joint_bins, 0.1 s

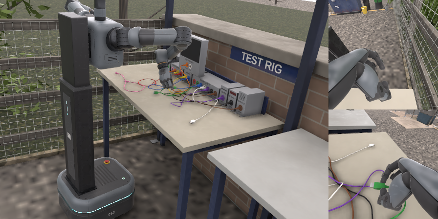R joints 84 67 -102 117 -101 99 37, 389 -273 921, 38 -27 -89, -74 -66 -12, 4, tips 16 30 108, 25 57 110, 6 45 63, -14 43 57. L joints 97 110 -119 119 -87 101 44, 280 439 988, 5 47 -88, 97 19 16, 18, tips 17 -22 108, 26 -70 109, 6 -44 75, -13 -40 67. Torso joints 678. Base. Camera -771 -1588 1568, 59 70 -41, 78 -62 7

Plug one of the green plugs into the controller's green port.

131 120 128 121 121 128 116 0 128 128 128 128 128 128 128 128 128 128 128 128 128 128 128 128 128 128 128 48 128 128 128 128 128 128 128 128 128 128 128 128 128 128 128 128
